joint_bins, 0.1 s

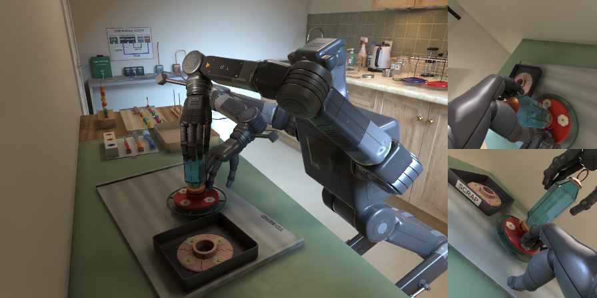R joints 123 37 -92 136 -131 73 -96, 466 -24 895, 30 14 -94, 86 40 33, 68, tips 15 5 125, 21 88 126, 4 88 125, -12 89 122, -27 88 110. L joints 147 -5 -110 62 105 -114 120, 549 13 1028, 0 0 -100, -39 -92 0, 68, tips 15 -5 125, 21 -89 125, 4 -89 126, -13 -89 122, -28 -90 109. Torso joints 122. Base. Camera 713 766 1332, -29 -88 -37, -95 32 -2

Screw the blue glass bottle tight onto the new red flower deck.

128 128 128 128 128 128 128 171 128 128 128 128 128 128 128 128 128 128 128 128 128 128 128 133 120 110 119 146 130 130 153 128 124 128 128 132 128 128 132 128 128 132 128 128 133 128 128 128 128 128
